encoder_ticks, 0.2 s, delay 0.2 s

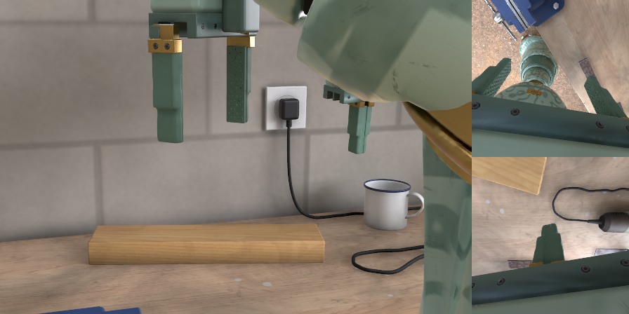R joints 49 96 -41 123 125 -107 94, 337 -456 201, 6 -7 -100, -51 -86 3, 0. L joints 125 10 -97 104 149 -99 120, 348 -18 300, 0 0 -100, 0 -100 0, 110. Torso joints 381. Camera 60 479 389, 45 -87 -21, -89 -46 1
2606,3144,1577,3446,3465,825,3115,0,3472,2166,945,3236,3741,926,3419,110,381

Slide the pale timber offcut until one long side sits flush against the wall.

2560,3112,1518,3349,3310,941,3183,0,3472,2165,945,3236,3741,926,3418,110,381
